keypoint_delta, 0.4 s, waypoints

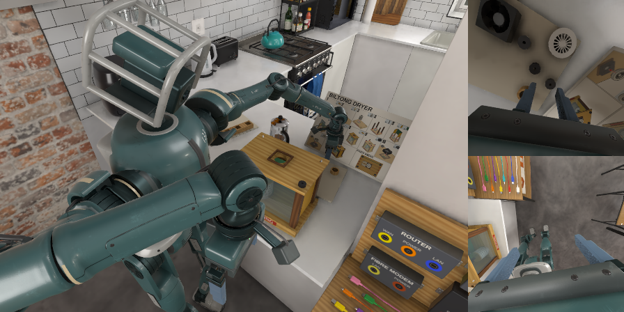R 3 461 248, 0 100 0, -46 0 -89, 110. L 426 831 983, -1 100 0, 31 0 95, 39. Base. Camera 899, 0 65 76, 100 0 0

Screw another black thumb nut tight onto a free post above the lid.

R500500500 L504512509499499502505500500 B500500500
